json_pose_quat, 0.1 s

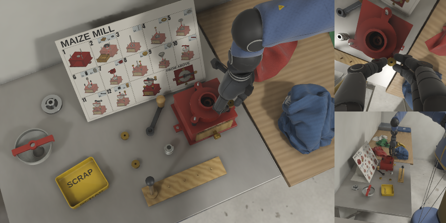R 586 -329 141, 0 1 -100, 24 -97 -1, 14, tips 0 -18 176, 15 18 177, -15 17 177. Base. Camera 249 66 1213, 35 -19 -92, -50 -86 -1
{"arm": {"position": [0.586, -0.329, 0.141], "rotation": [0.003, -0.992, -0.123, 0.000], "gripper": 0.014, "thumb": [0.000, -0.018, 0.176], "index": [0.015, 0.018, 0.177], "middle": [-0.015, 0.017, 0.177]}, "base": [0.000, 0.000, 0.000]}

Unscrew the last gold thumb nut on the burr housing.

{"arm": {"position": [0.586, -0.331, 0.141], "rotation": [0.003, -0.945, -0.326, 0.001], "gripper": 0.000, "thumb": [0.000, -0.007, 0.172], "index": [0.015, 0.010, 0.174], "middle": [-0.015, 0.010, 0.175]}}
